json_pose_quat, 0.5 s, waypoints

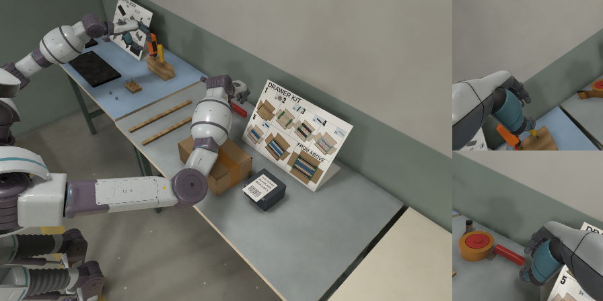R 995 -26 135, 15 19 -97, 98 9 17, 38, tips 21 29 153, 30 87 154, 6 87 154. L 837 511 274, 51 -4 -86, -86 7 -51, 36, tips 21 -30 153, 30 -86 155, 5 -86 154. Base. Camera 227 -924 1009, 44 55 -71, 78 -62 0
{"right": {"position": [0.995, -0.026, 0.135], "rotation": [0.006, -0.662, -0.739, -0.124], "gripper": 0.038, "thumb": [0.021, 0.029, 0.153], "index": [0.030, 0.087, 0.154], "middle": [0.006, 0.087, 0.154]}, "left": {"position": [0.837, 0.511, 0.274], "rotation": [0.180, -0.654, 0.710, -0.192], "gripper": 0.036, "thumb": [0.021, -0.030, 0.153], "index": [0.030, -0.086, 0.155], "middle": [0.005, -0.086, 0.154]}, "base": [0.000, 0.000, 0.000]}

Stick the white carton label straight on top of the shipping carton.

{"right": {"position": [0.879, -0.175, 0.184], "rotation": [-0.118, -0.664, -0.715, -0.184]}, "left": {"rotation": [0.180, -0.654, 0.710, -0.191], "index": [0.030, -0.086, 0.154]}}
